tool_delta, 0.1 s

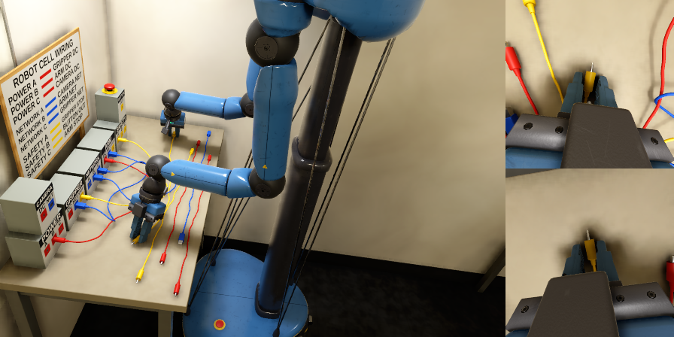R -212 875 1406, -1 91 40, 100 0 2, 22. L -215 875 801, -19 92 -35, -88 0 48, 22. Base. Camera 1711, 9 58 81, 99 -15 0

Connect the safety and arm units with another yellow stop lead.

R499501502500500500478 L500499501500500500478
